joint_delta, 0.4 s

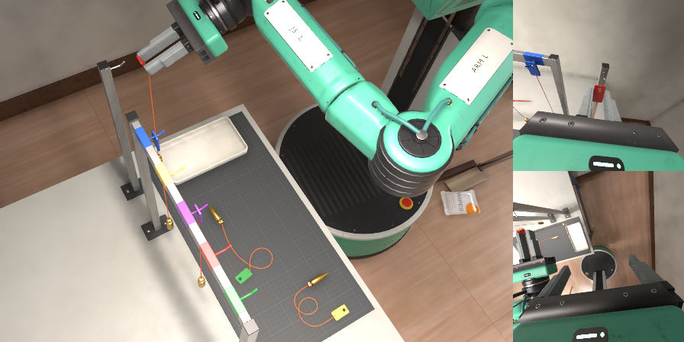R joints 117 25 -99 81 -66 97 -125, 629 -113 531, 0 0 -100, 0 -100 0, 110. L joints 84 30 -87 111 18 -87 87, 697 83 413, 92 7 -39, 7 -100 0, 19. Torso joints 764. Camera 831 674 1123, -26 -41 -87, -91 42 7

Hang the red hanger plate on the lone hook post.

R500500500501500500500500 L494488496471467518502481
